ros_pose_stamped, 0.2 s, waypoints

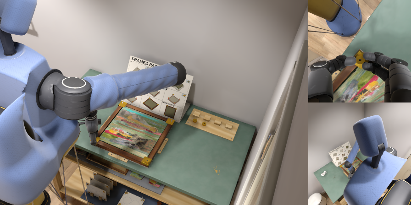R 372 -82 48, 0 -1 -100, 82 57 0, 15, tips 0 -20 158, 15 18 160, -15 18 160. Base. Camera -646 -862 1571, 66 28 -70, 43 -90 5
pose: {position: {x: 0.3722, y: -0.0823, z: 0.0485}, orientation: {x: 0.462, y: 0.887, z: -0.002, w: 0.003}}
gripper: {position: 0.0152}
thumb: {thumb_x: 0.0000, thumb_y: -0.0200, thumb_z: 0.1579}
index: {index_x: 0.0152, index_y: 0.0177, index_z: 0.1602}
middle: {middle_x: -0.0152, middle_y: 0.0176, middle_z: 0.1602}
base: {forward: 0.0000, left: 0.0000, turn_left: 0.000}

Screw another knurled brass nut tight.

pose: {position: {x: 0.3727, y: -0.0832, z: 0.0481}, orientation: {x: 0.322, y: 0.947, z: -0.001, w: 0.002}}
gripper: {position: 0.0230}
thumb: {thumb_x: 0.0000, thumb_y: -0.0228, thumb_z: 0.1580}
index: {index_x: 0.0152, index_y: 0.0223, index_z: 0.1602}
middle: {middle_x: -0.0152, middle_y: 0.0214, middle_z: 0.1602}
base: {forward: 0.0000, left: 0.0001, turn_left: 0.000}
